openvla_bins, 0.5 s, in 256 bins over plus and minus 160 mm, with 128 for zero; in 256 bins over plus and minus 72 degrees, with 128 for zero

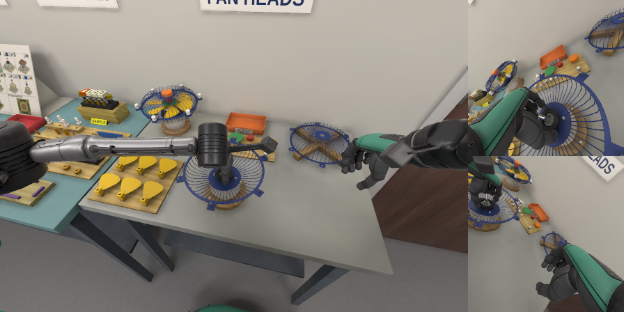R 264 43 427, 2 70 71, -21 -70 69, 30, tips 15 24 125, 21 69 126, 4 70 126, -12 70 122, -27 72 109. L -26 44 536, 2 70 72, 10 71 -69, 27, tips 16 -18 124, 15 -74 125, 6 -45 62, -10 -43 56, -22 -42 51. Base. Head 13 42. Camera 512, -2 -70 -72

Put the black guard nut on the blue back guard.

128 128 128 128 128 128 80 128 128 128 128 128 128 128 128 128 128 128 128 128 128 128 128 129 128 129 194 197 30 128 128 128 128 128 128 128 128 128 128 128 128 128 128 128 128 128 128 128 128
